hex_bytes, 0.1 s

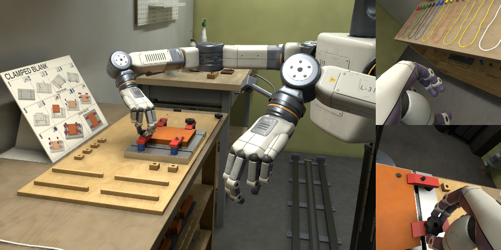R -126 409 1287, 2 100 -2, 67 -2 -74, 25, tips 15 27 124, 24 68 125, 6 66 125, -10 41 57, -22 41 51. L 111 328 702, -4 100 -1, 73 4 68, 32, tips 15 -23 124, 23 -70 126, 6 -70 125, -10 -40 66, -22 -39 59. Base. Camera 494, 1 29 96, 100 -3 0

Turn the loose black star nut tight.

8008008008027E4AB0E578008008008008008008008008008058157F67FA80F800800800800800800800AB7800800800800800800800800800800800800800800800800800800
